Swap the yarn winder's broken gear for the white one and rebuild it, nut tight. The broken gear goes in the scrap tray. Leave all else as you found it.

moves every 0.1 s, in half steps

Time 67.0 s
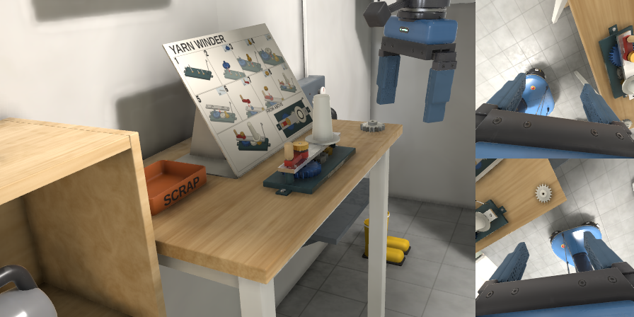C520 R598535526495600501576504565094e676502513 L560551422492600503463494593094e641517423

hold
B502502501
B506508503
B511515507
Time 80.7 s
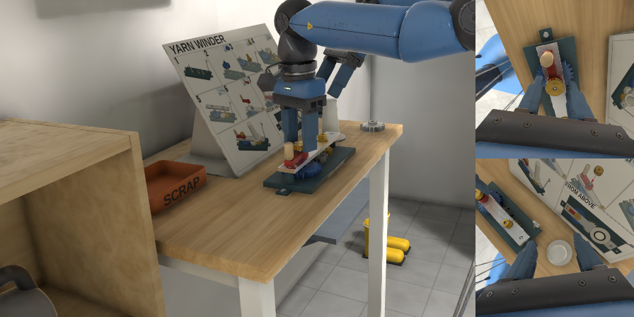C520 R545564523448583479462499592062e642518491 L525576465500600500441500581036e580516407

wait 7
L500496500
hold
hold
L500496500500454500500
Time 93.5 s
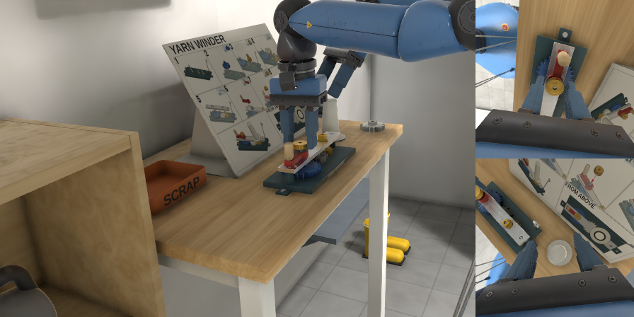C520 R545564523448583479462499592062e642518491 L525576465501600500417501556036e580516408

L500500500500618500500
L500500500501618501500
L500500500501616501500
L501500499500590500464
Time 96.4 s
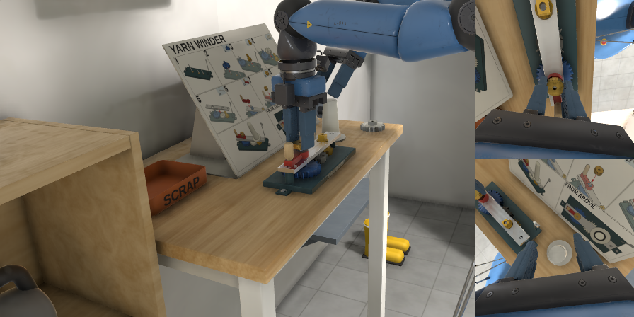C520 R545564523448583479462499592062e642518491 L525576465500600500573500432027e580516407

L500498500500382500500
L500498500500384500500
L500498500500382500500
L500498500500382500500
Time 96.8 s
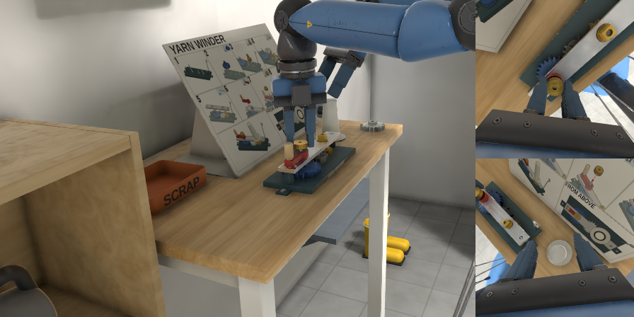C520 R545564523448583479462499592062e642518491 L525576465500600500599500515027e580516407

L500498500500410500500
L500498500500456500500
hold
hold
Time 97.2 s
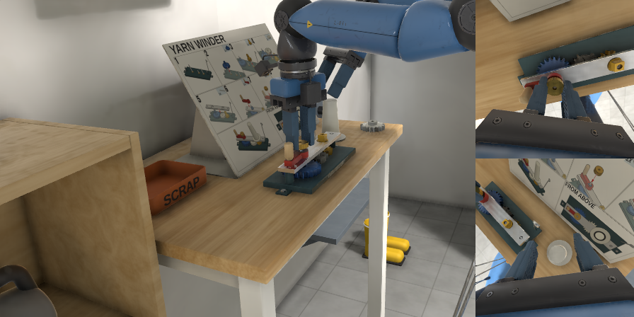C520 R545564523448583479462499592062e642518491 L525575465500600500584500554027e580516407

L500498500500500500510
L500498500500500500509
hold
hold
hold
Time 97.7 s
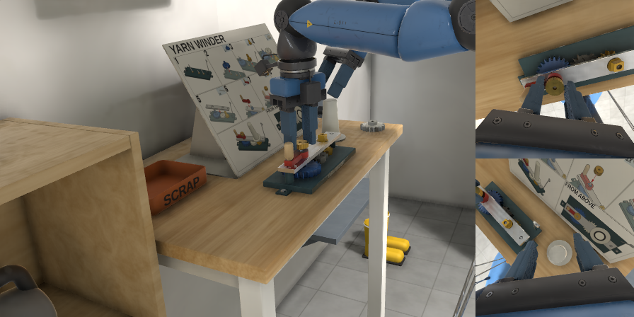C520 R545564523448583479462499592062e642518491 L525575465500600500584500554036e580516407

hold
L501500499500508500500
L501500499500550500500
L500500500500594500500
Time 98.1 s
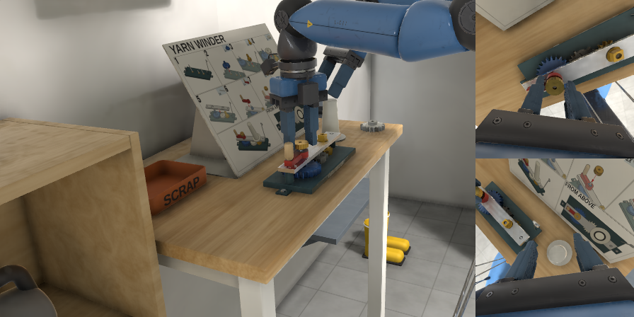C520 R545564523448583479462499592062e642518491 L525575465500600500596500529036e580516407

L500500500500614500500
L500500500500618500500
L500500500500618500500
L500500500500618500500
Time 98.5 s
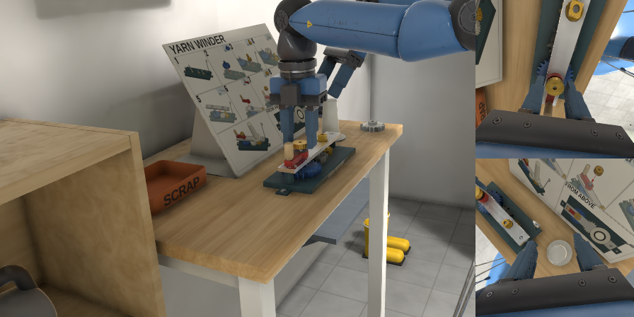C520 R545564523448583479462499592062e642518491 L525575465500600500583500444036e580516407

L500500500500618500500
L501500499500616500500
L501500499500616500500
L500500500500618500500
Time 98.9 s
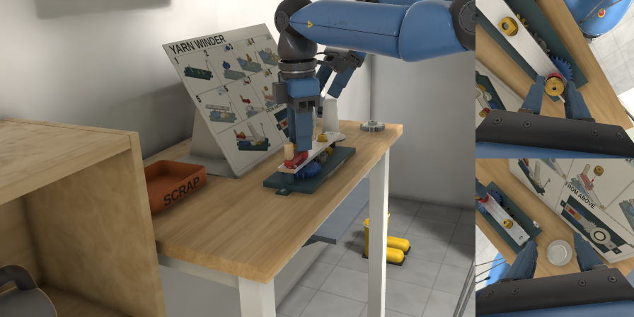C520 R545564523448583479462499592062e642518491 L525576465500600500508500400036e581516407

L500500500500618500500
L500500500500618500500
L500500500500618500500
L500498500500618500500
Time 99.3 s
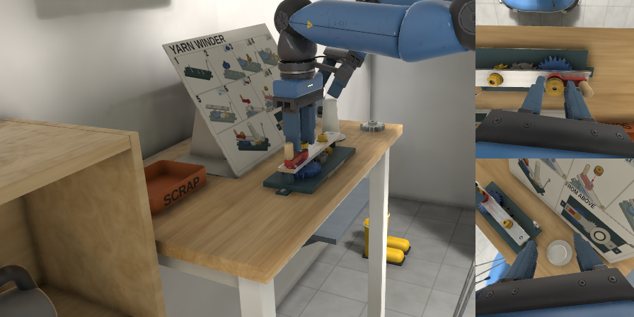C520 R545564523448583479462499592062e642518491 L525576465500600500427500432036e580516407

L500498500500618500500
L500500500500616500500
L500500500500616500500
L500500500500618500500
